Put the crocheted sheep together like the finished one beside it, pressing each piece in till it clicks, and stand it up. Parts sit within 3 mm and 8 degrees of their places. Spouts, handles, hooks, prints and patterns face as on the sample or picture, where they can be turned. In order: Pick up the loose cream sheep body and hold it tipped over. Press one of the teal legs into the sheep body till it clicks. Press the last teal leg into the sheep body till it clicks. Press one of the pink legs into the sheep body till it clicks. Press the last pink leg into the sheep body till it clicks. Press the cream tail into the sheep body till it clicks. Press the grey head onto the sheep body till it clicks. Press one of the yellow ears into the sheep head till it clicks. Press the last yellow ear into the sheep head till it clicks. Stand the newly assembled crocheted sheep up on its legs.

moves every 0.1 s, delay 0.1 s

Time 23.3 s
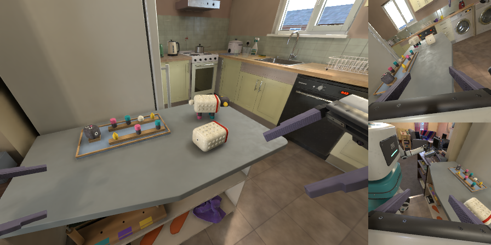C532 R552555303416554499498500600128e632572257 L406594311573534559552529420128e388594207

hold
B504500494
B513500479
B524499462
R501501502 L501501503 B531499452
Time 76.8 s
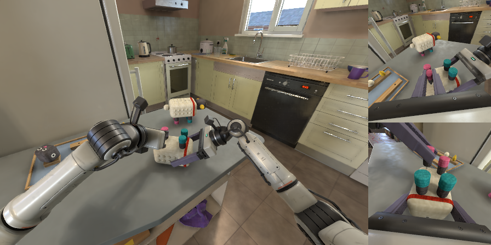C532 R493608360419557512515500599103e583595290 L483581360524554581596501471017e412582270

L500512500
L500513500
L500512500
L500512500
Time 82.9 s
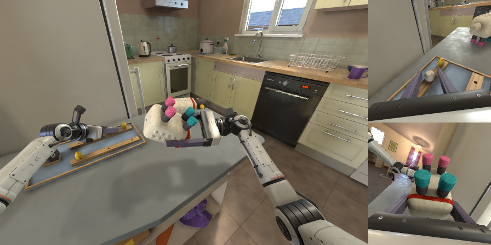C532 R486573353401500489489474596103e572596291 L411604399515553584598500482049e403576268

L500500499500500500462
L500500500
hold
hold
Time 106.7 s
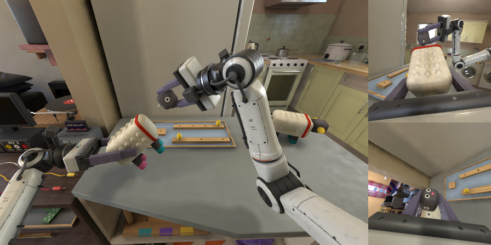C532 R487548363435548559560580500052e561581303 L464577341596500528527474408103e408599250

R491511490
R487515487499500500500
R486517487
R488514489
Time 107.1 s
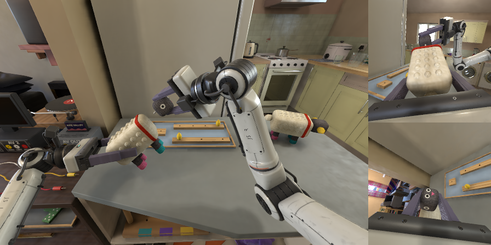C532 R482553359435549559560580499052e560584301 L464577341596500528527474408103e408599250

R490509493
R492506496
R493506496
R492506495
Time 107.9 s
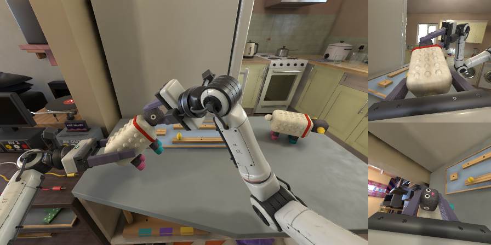C532 R476558355436549559560580499052e557588298 L463578340596500528527474407103e408599250

L507496502500500501500
R493505496 L507495502
hold
R494505496
R499501499
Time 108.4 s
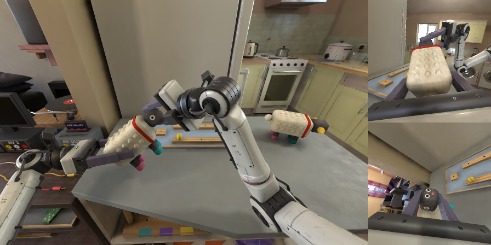C532 R476559354436548559560580499052e557589298 L462578340596500528527474407103e407599249

R505497502
R505497503
R504498502
hold
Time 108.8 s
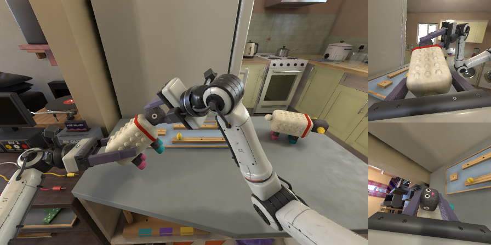C532 R477558355435548559559580499052e558588298 L464577341596500529528474408103e408599250

hold
hold
hold
R501499501500500500521
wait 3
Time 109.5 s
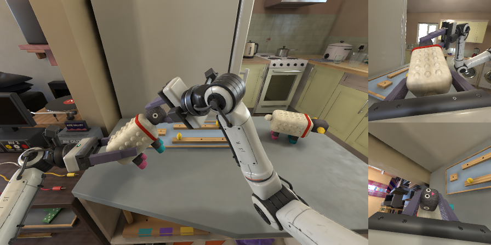C532 R478557355435548559559581499054e558588298 L464577341596500529528474408103e408598250

hold
hold
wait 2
R507495497
R515488494
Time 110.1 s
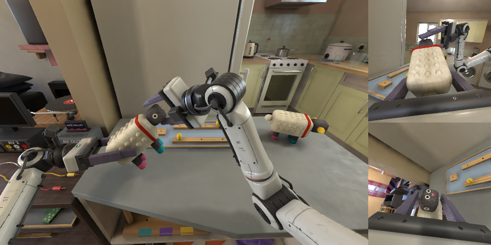C532 R478557356435548559559580499073e558588299 L464577341596500528527474407103e408598250

R524483492501499499500e519488508
R527482493502498497500e526484510 L500501500
R522489500504496494500 L497506503500503502500
R512500509507493491500 L493512507499506505500
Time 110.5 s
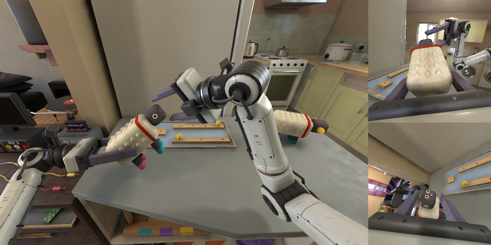C532 R487551353435548559561579502073e565584302 L464577341596500528527474407103e408599250

R506507515509492490500 L488518511498508508500
R504512517510491489500 L485521512498509510500
R504516517510491488500 L487517510499508509500
R504519517511491488500 L491512506500506507500
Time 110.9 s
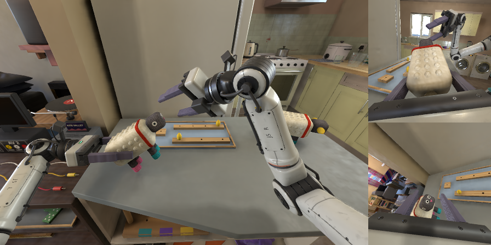C532 R491553358436551558571568519073e572581302 L459585345598511516519474405103e407589261

R504522517511491489500 L496506503508504505500
R504524517510491489500 L499501501518503503500
R504524517510491489500 L500500500528505503500
R504526517510491489500 L499500500536506503500
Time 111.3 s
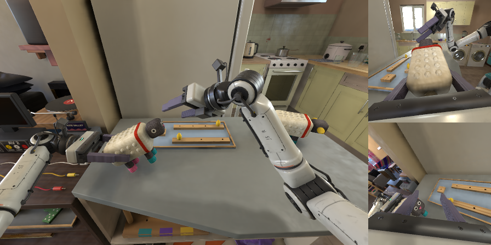C532 R493562366437553557577550539073e578582301 L457588346598518511513488402103e407583266

R504528517510491488500 L500500500539507504500
R504529517511491488500 L500500500540507504500
R503531516511491489500 L500499500540507504500
R504533517510492489500 L500500500539507504500e505503502
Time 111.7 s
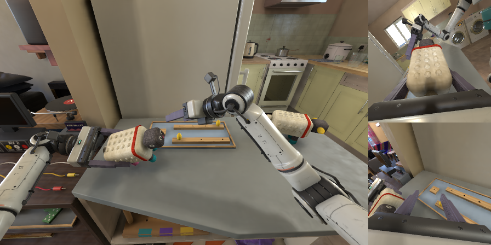C532 R494575373439555557577528557073e583583299 L457588346598518511502545411103e408584266

R504533516510492489500 L500500500540507504500
R504532515509492490500 L501500500538507504500
R503524511507494493500 L500499500530505503500
R502515506504497496500 L500499500520504502500
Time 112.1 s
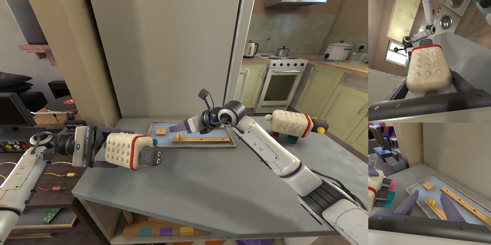C532 R496589381440556557572506569073e586585297 L457588346598518511490587452103e409585266

R501508503502499498500 L500500500511502501500
L500500500505501500500
R500501500500500499500 L500500500502500500500
hold
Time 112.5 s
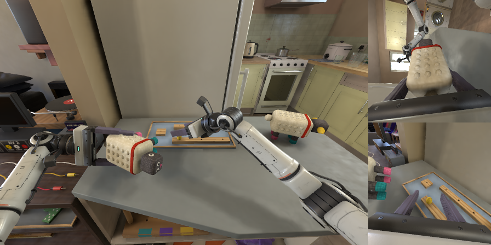C532 R496594383441556558570501571073e586585296 L457588346598517511486595472103e409585266

L500500500500500500500
hold
hold
R499506502500500500470
R498513504
